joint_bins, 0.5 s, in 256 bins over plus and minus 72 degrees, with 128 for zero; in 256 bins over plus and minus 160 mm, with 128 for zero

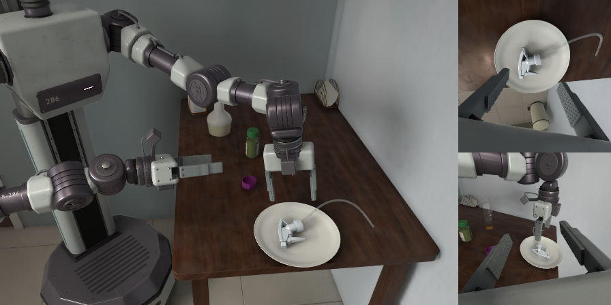R joints 57 31 -72 106 -7 -12 -141, 588 98 986, 48 87 -8, 81 -41 41, 88. L joints 72 6 5 31 -61 -96 -3, 724 237 884, 17 6 -98, 81 56 17, 89. Torso joints 657. Camera 1069 -340 1471, -57 59 -57, 72 70 0

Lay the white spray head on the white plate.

128 128 128 128 128 128 128 216 128 128 128 128 127 128 128 218 128
